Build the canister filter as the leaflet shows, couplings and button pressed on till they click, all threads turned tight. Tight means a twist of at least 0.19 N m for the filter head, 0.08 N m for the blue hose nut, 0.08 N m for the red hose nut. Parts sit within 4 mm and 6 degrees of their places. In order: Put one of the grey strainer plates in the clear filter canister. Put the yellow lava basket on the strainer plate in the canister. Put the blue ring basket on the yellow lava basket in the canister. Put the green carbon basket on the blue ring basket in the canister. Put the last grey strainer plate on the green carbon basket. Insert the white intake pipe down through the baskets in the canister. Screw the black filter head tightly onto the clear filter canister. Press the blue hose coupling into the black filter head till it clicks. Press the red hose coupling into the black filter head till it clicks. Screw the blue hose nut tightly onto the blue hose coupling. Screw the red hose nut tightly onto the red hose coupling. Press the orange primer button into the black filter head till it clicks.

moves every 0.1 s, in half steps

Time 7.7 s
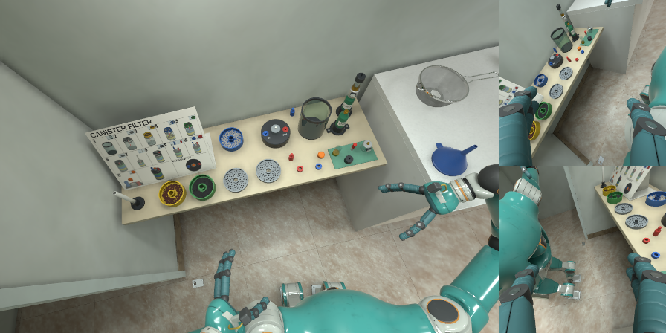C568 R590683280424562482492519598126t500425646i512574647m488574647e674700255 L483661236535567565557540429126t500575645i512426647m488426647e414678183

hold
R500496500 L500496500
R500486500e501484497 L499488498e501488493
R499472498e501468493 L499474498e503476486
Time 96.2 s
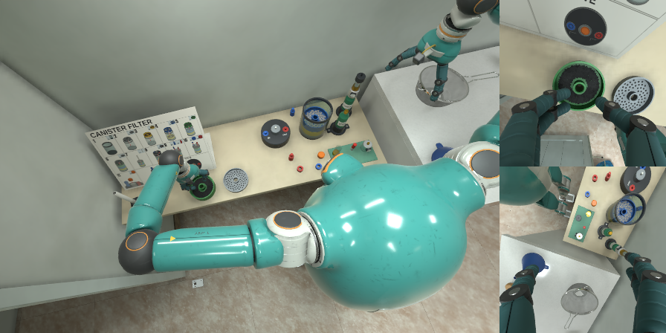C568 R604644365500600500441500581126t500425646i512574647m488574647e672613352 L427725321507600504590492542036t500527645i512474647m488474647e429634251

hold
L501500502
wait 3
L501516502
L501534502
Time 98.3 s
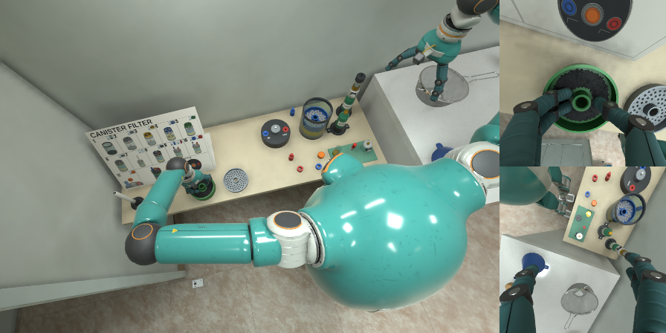C568 R604644365500600500441500581126t500425646i512574647m488574647e672612352 L427739321507600504590492542030t500524645i512477647m488477647e428640256

Lt500495500i500505500m500505500
Lt500495500i500505500m500505500
Lt500495500i500505500m500505500
Lt500499500i500505500m500505500
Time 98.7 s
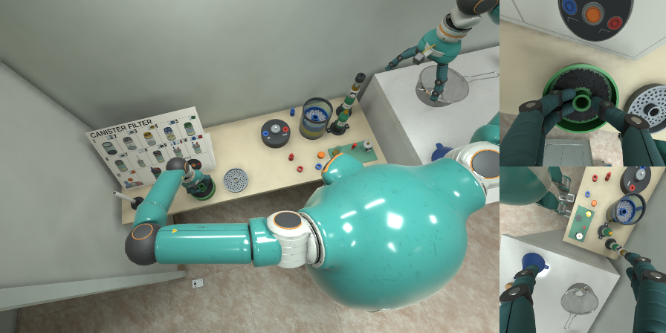C568 R604644365500600500441500581126t500425646i512574647m488574647e672612352 L427739321506600504590492543020t500519646i512482647m488482647e428640256

Lt500496499i500503499m500503499
Lt500487495i500509497m500509497
Lt500478490i500514494m500515494
L502498499t500476489i500517493m500517493
L505480502t500477489i500518493m500518493
L511460506500502500500
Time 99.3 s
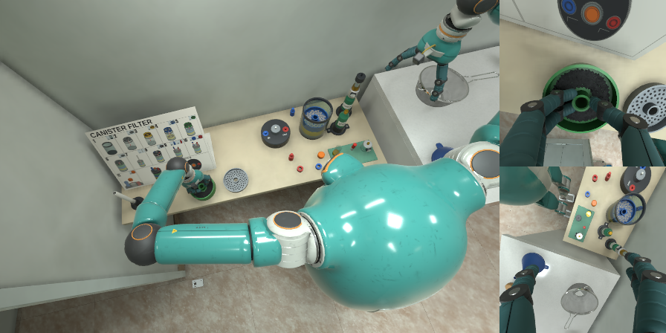C568 R604644365500600500441500581126t500425646i512574647m488574647e672612352 L428737321506600504590493542016t500517645i512484646m488483647e428639255

L536454520500506500500
L561456534500512500500
L577460542500514500500
L583460546500514500500
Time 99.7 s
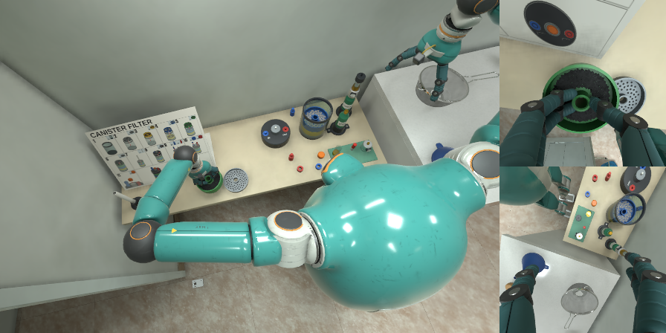C568 R604644365500600500441500581126t500425646i512574647m488574647e672612352 L439728328507600504593493536016t500517645i512484646m488483647e428638258

L585460546500516500500
L585460546500516500500
L585462546498514501500e505506561
L583462546498514501500
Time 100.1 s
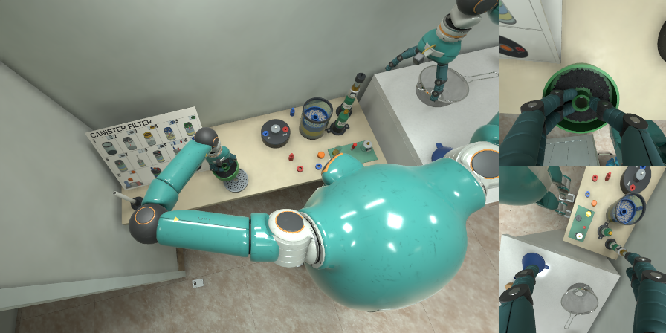C568 R604644365500600500441500581126t500425646i512574647m488574647e672612352 L458719338506600503597493525016t500517645i512484646m488483647e428640269

L583462546500516500500
L585464546499516498500
L586464547499514498500t500478490m500519492
L586466547500514500500
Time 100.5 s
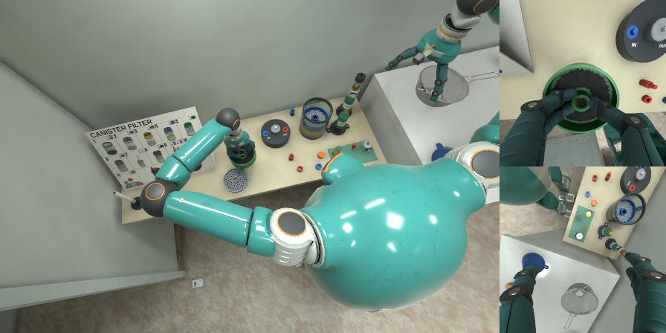C568 R604644365500600500441500581126t500425646i512574647m488574647e672612352 L476711348507600501599493514016t500517645i512484646m488483647e432642285

L586468547500514500500
L587468549500516500500e540496583
L587470549502516499500e546492583
L586472547502514499500
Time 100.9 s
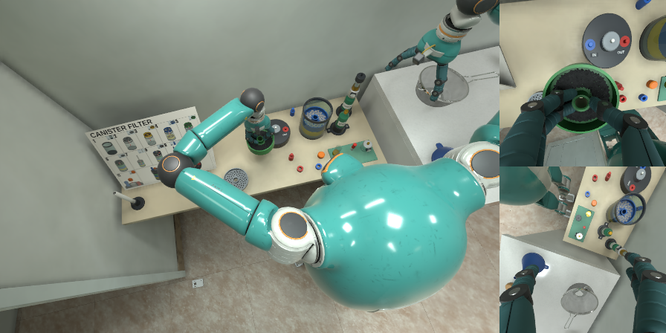C568 R604644365500600500441500581126t500425646i512574647m488574647e672613352 L495705359507600501600493503016t500517645i512484646m488483647e440642303

L588472548500514500500
L588474548500514500500
L588476548500516500500
L588476548502516499500
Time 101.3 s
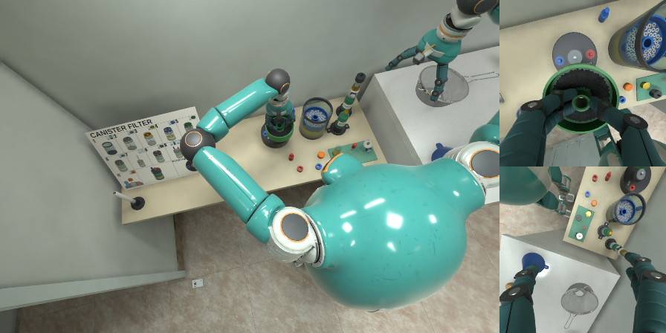C568 R604644365500600500441500581126t500425646i512574647m488574647e672613352 L514699369507600499599493492016t500517645i512484646m488483647e454641320

L588476548502514499500
L587476549500514500500
L583478546500514500500
L575480541502512499500
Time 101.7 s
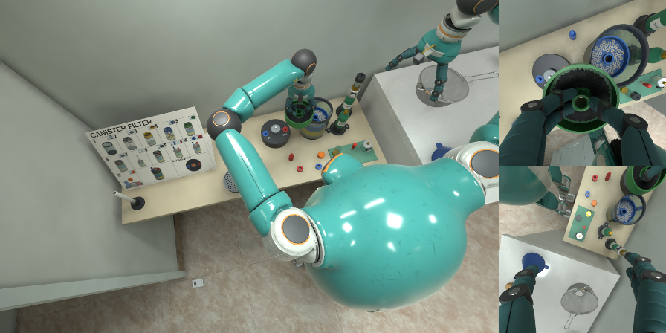C568 R604644365500600500441500581126t500425646i512574647m488574647e672613352 L533694380507600498598493481016t500517645i512484646m488483647e472639332

L558484531502510499500
L539488521502506499500
L520494511
hold
